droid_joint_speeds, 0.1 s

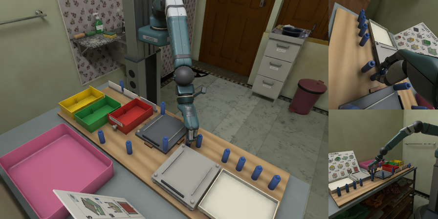R joints 45 67 63 14 0, 591 -511 916, 0 0 -100, 70 -71 0, 13, tips 16 32 124, 24 59 125, 6 61 125. Torso joints 739. Base. Camera 825 -1010 1486, -46 63 -63, 80 60 2

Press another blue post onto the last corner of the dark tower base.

[0.05, -0.24, 0.17, 0.07, 0.00, 1.00, 0.000, 0.000, 0.000, 0.000, 0.000, 0.000, 0.000, 0.000, 0.000, 0.000, 0.000, 0.000, 0.00]
